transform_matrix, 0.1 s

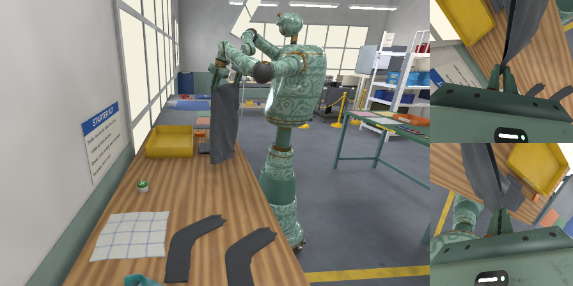R 339 88 1348, 30 -16 -94, 81 -48 34, 4. L 444 269 1346, 29 -17 -94, -81 48 -33, 9. Base. Camera 224 1561 1518, 15 -92 -36, -99 -17 2
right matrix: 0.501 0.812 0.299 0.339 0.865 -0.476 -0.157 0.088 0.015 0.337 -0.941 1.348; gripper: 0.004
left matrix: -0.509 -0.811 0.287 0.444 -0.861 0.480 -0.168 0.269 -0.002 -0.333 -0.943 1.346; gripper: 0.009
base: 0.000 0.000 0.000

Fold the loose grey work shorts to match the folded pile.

right matrix: 0.502 0.812 0.298 0.339 0.865 -0.475 -0.161 0.092 0.011 0.339 -0.941 1.349; gripper: 0.001
left matrix: -0.509 -0.811 0.287 0.445 -0.861 0.479 -0.172 0.273 0.002 -0.335 -0.942 1.345; gripper: 0.005
base: 0.010 0.026 0.039
